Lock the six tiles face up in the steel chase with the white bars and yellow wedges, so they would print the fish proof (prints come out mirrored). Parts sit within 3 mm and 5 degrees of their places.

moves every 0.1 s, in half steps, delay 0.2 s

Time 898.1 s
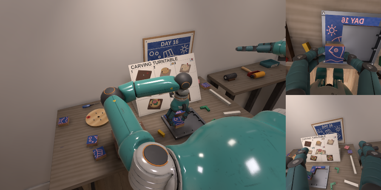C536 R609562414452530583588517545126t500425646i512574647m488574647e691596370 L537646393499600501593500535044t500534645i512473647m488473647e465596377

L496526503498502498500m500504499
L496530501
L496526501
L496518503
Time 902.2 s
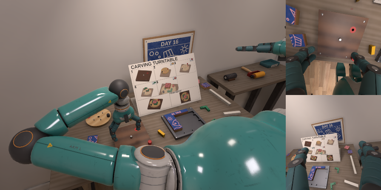C536 R609562414452530582588517545126t500425646i512574647m488574647e691596370 L472637367501600501590499544094t500556646i512445647m488445647e422586316

L404524468500496502500
L426524475500496500500
L445520482
L468516489498498502500
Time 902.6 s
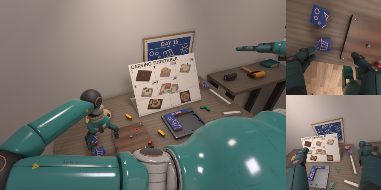C536 R609562414452530582588517545126t500425646i512574647m488574647e691596370 L450642359501600500588499548094t500556646i512445647m488445647e425575290

L487514496
L498508500
hold
hold
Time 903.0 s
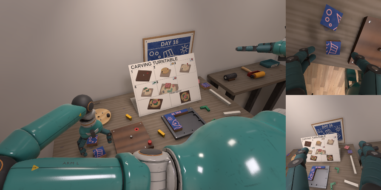C536 R609562414452530583588517545126t500425646i512574647m488574647e691596370 L444645357500600500587500549094t500556646i512445647m488445647e427572285

L500514500t500489500i500508500m500508500
L500526500t500485500i500512500m500511500
L500534500t500488500i500512500m500512500
L500534500t500495500i500512500m500512500
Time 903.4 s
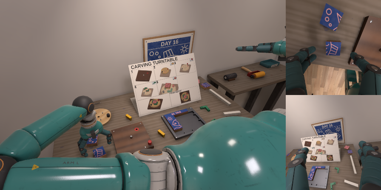C536 R609562414452530583588517545126t500425646i512574647m488574647e691596370 L444647357500600500587500549084t500550646i512449647m488449647e427572286

L500530498t500498500i500512500m500512500
L500524500t500497500i500512500m500512500
L500516500t500493500i500505500m500505500
L500512500500498500500t500493500i500501500m500501500
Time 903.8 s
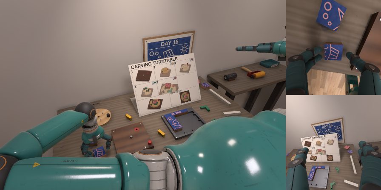C536 R609562414452530583588517545126t500425646i512574647m488574647e691596370 L444654357500600500587500549061t500542646i512464647m488464647e426574287

Lt500491499i500507499m500507499
Lt500497500i500503500m500503500
Lt500493499i500505499m500505499
Lt500485497i500510498m500510498
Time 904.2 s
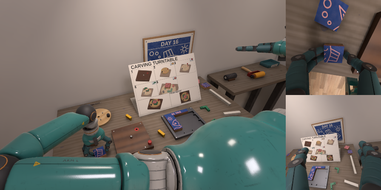C536 R609562414452530583588517545126t500425646i512574647m488574647e691596370 L444656357500600500587500549046t500533645i512470646m488470647e426575288

Lt500481495i500513497m500513497
L500492500t500486496i500511497m500511497
L502484500t500489497i500509498m500510498
L508474503502496500500t500492499i500507499m500507499
L520466509502492500500t500494499i500505499m500506499
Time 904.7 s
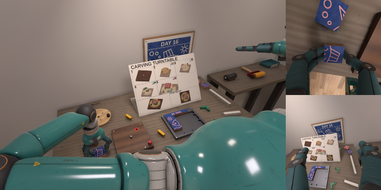C536 R609562414452530583588517545126t500425646i512574647m488574647e691596370 L444655357500600500587500550043t500531645i512471646m488471646e426575288

L539458519502486498500t500495499m500505499
L560456526504478497500t500495499i500504499m500504499
L582462536504468497500t500496499
L600468546503460495500t500495499e477546588
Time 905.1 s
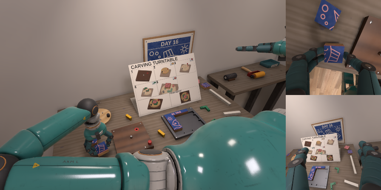C536 R609562414452530583588517545126t500425646i512574647m488574647e691596370 L448648359501600501584499555044t500532646i512471646m488471647e426575288

L611474553505456491500t500494499e483544608
L615480554506452487500t500492498i500506499m500506499e497540618
L619486555507450481500
L619488555508452475500
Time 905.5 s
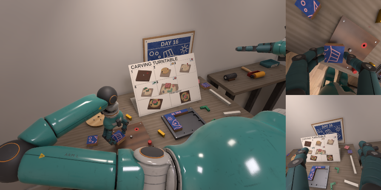C536 R609562414452530583588517545126t500425646i512574647m488574647e691596370 L469641368503600505566494575045t500532646i512471646m488471646e422583306

L619492553510452468500
L617496554507452465500
L619500555502452469500e539526597
L621504555495454477500
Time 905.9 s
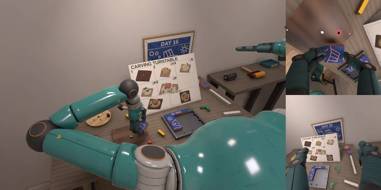C536 R609562414452530583588517545126t500425646i512574647m488574647e691596370 L495638381517597515533480592044t500532645i512471646m488471646e424591330

L622508557485454492500
L619512555477454507500
L611514553474458518500
L597518544473462524500
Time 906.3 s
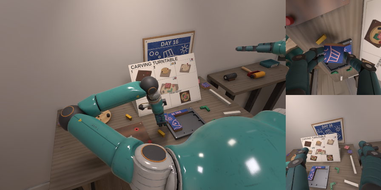C536 R609562414452530583588517545126t500425646i512574647m488574647e691596370 L521639393526595518496482598044t500532645i512471646m488471646e438597355

L576520533477470526500
L554520524483480521500
L530516514492488511500
L513512506497494505500
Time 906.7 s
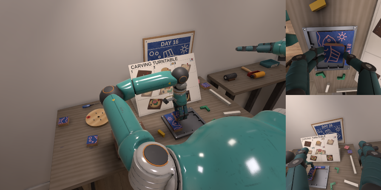C536 R609562414453530583588517544126t500425646i512574647m488574647e691596370 L541643403506600504470498595044t500532645i512471646m488471646e467594379

hold
hold
hold
L502510498
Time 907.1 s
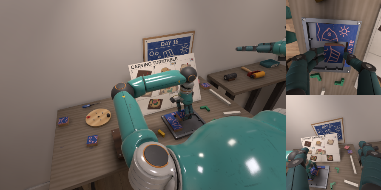C536 R609562414452530583588517545126t500425646i512574647m488574647e691596370 L546646405500600499464501593044t500532645i512471646m488471646e475594382

L504520497502500500500
L504530497
L502534498
L498532498
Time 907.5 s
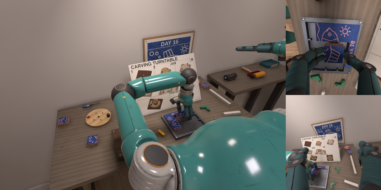C536 R609562414452530583588517545126t500425646i512574647m488574647e691596370 L546648404501600500465501594044t500532645i512471646m488471646e475595382

L496522499
L498512498
L498508498
hold
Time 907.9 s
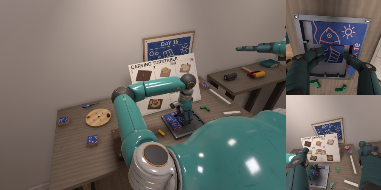C536 R609562414452530583588517545126t500425646i512574647m488574647e691596370 L546654404501600500465500594044t500532645i512471646m488471646e474599382

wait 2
Lt500496500i500503500m500503500
L500500502t500501500i500501500m500501500
Lt500501500i500499500m500499500
Lt500503500i500497500m500497500
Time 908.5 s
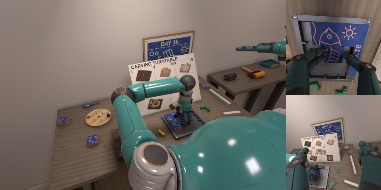C536 R609562414452530583588517545126t500425646i512574647m488574647e691596370 L545655404501600500465500594044t500532645i512471646m488471647e474599381

Li500497500m500497500
hold
Li500498500m500498500
Li500498500m500498500
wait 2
L500500500504500501500
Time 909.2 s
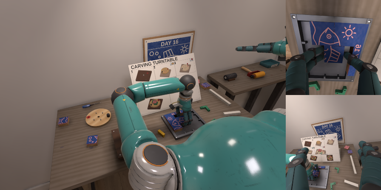C536 R609562414452530583588517545126t500425646i512574647m488574647e691596370 L545655404501600500465500594052t500535646i512467647m488467647e474599381

L500496498511500504500
L499494496519500507500e502476502
L501492496528500510500
L500490502528500510500
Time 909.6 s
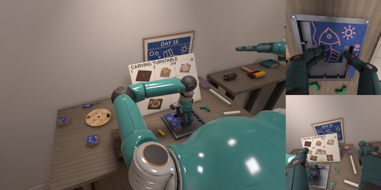C536 R609562414452530583588517545126t500425646i512574647m488574647e691596370 L545655404498600505465494593052t500535646i512466647m488466647e474598382

L497492510519500507500
L492498517509500505500
L489500524
L489500524
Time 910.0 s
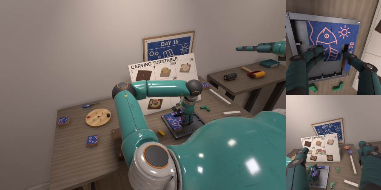C536 R609562414452530583588517545126t500425646i512574647m488574647e691596370 L545653405492597522466477591052t500535646i512466647m488466647e476593382

L494502515
L499500506
L500498500
L502494498
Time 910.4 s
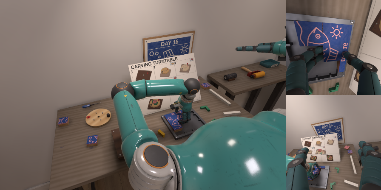C536 R609562414452530583588517545126t500425646i512574647m488574647e691596370 L543653409492597522466476591053t500535646i512466647m488466647e475593382

L501488496
L501484496
L502482498
L502488498
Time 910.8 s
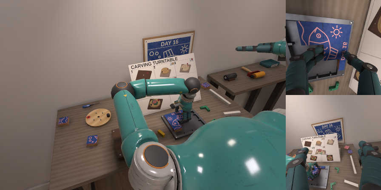C536 R609562414452530583588517545126t500425646i512574647m488574647e691596370 L543651409492597522466476591053t500535646i512466647m488466647e475593382

L500494498
hold
hold
hold
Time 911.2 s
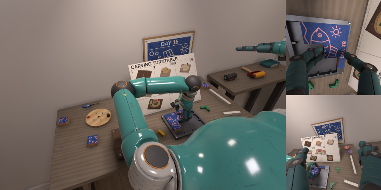C536 R609562414452530583588517545126t500425646i512574647m488574647e691596370 L543649408492597522466476591053t500535646i512466647m488466647e475591382

L494496499501500496500t500508500i500492500m500492500
L485490494503498492500t500517500i500483500m500483500
L466484489506492483500t500519500i500481500m500481500
L445482484506486473500
L422478477507480463500
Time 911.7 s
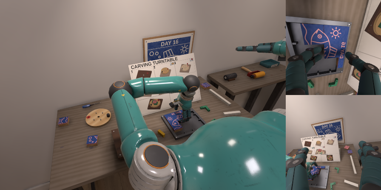C536 R609562414452530582588517545126t500425646i512574647m488574647e691596370 L542648408494597523465476590068t500543646i512458647m488458647e472591381

L403476472506474455500
L388478468504470455500e357516363
L380480465500468460500e372506341
L377484463499464468500e401490335
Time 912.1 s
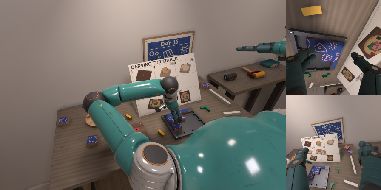C536 R609562414452530582588517545126t500425646i512574647m488574647e691596370 L527643403516594529446483583093t500556646i512446647m488446647e446595365

L378486465497462476500e430470338
L380488465496462484500
L379492463495462493500
L380496465496460499500
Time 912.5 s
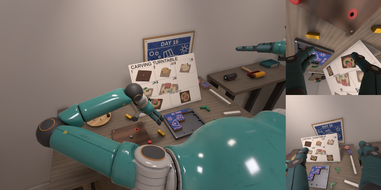C536 R609561414452530582588517545126t500425646i512574647m488574647e691596370 L501639395530588536424499565094t500556646i512446647m488445647e424593330

L380498465496458501500
L380502465496458503500
L380506465497458505500
L382508465495458507500
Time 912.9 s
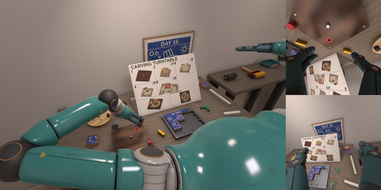C536 R609562414452530582588517545126t500425646i512574647m488574647e691596370 L475638388522588541408504540094t500556646i512446647m488445647e422582301

L384510466491458507500
L395516471491462505500
L409520475490468503500
L430520480492474501500
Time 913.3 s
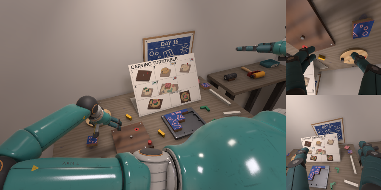C536 R609562414452530582588517545126t500425646i512574647m488574647e691596370 L449640380505591542400501509094t500556646i512446647m488446647e428571284

L451518485494482501500e499504496
L471514492496490501500
L488510498
L498508498
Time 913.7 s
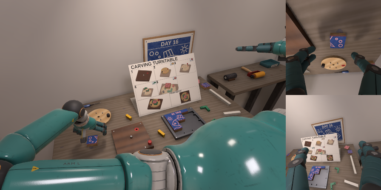C536 R609562414452530583588517545126t500425646i512574647m488574647e691596370 L433644375496593537401500490094t500556646i512446647m488446647e429570282

hold
hold
hold
L500514500t500490500i500508500m500508500
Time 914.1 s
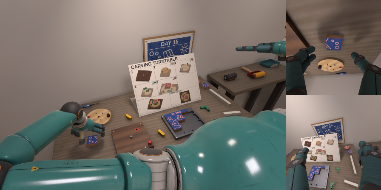C536 R609562414452530583588517545126t500425646i512574647m488574647e691596370 L431646374496593536401500488094t500556646i512446647m488445647e429570282

L500528500500498498500t500486500i500512500m500511500
L500534500i500512500m500511500
L498534498i500512500m500512500
L500530498i500512500m500512500
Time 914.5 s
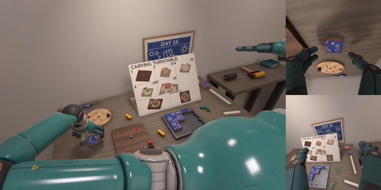C536 R609562414452530583588517545126t500425646i512574647m488574647e691596370 L431649374496593536401501488075t500546646i512454647m488454647e428571283

L500524500t500497500i500512500m500512500
L500518500t500493500i500505500m500505500
L500512500t500492500i500501500m500501500
L500506500t500491499i500507499m500507499
